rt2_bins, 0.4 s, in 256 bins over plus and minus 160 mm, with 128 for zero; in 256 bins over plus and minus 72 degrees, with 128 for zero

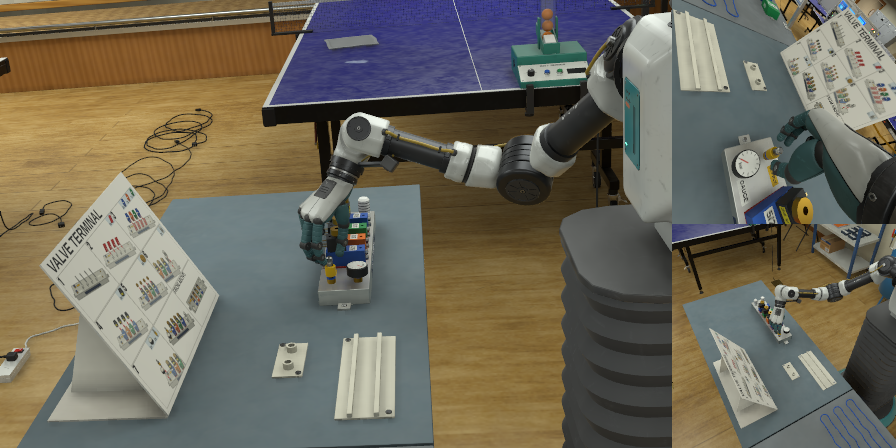R 533 -389 89, 1 0 -100, 72 70 1, 30, tips 15 24 125, 23 70 126, 6 69 125, -10 41 64, -22 40 58. Base. Camera 367 1267 795, 8 -93 -36, -99 -6 -9

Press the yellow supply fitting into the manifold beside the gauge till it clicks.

0 103 127 178 128 128 128 175 128 128 128 128 128 128 128 128 128 128 127 129 129 128 129 128 128 128
